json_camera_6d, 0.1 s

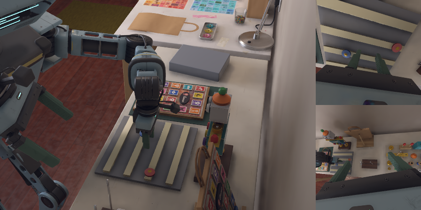R -185 57 735, 66 58 48, -3 66 -75, 110. L -30 112 1278, 1 78 63, -25 61 -75, 43. Base. Camera 951, -1 -78 -62
{"right": {"position": [-0.185, 0.057, 0.735], "rotation": [0.753, -0.477, -0.454, -0.034, 0.660, -0.750], "gripper": 0.110}, "left": {"position": [-0.030, 0.112, 1.278], "rotation": [0.969, 0.149, -0.196, -0.246, 0.611, -0.752], "gripper": 0.043}, "base": [0.000, 0.000, 0.000]}

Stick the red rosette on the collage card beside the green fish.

{"right": {"position": [-0.185, 0.058, 0.735], "rotation": [0.752, -0.478, -0.454, -0.033, 0.660, -0.750], "gripper": 0.110}, "left": {"position": [-0.028, 0.145, 1.239], "rotation": [0.967, 0.154, -0.203, -0.255, 0.609, -0.751], "gripper": 0.043}, "base": [0.000, 0.000, 0.000]}
